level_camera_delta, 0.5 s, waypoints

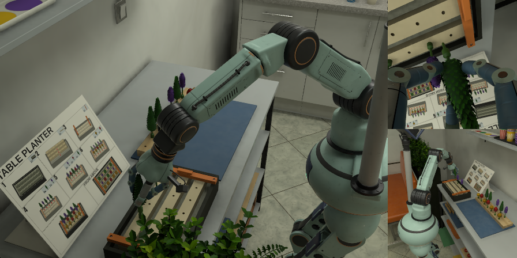R -138 788 796, -41 91 1, -85 -38 -37, 30, tips 0 -23 146, 20 12 146, -20 12 146. Base. Camera 981, 0 59 81, 100 0 0

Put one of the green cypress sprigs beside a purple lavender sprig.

R472531488499502501485t500508497i488495495m511496496 B500500500
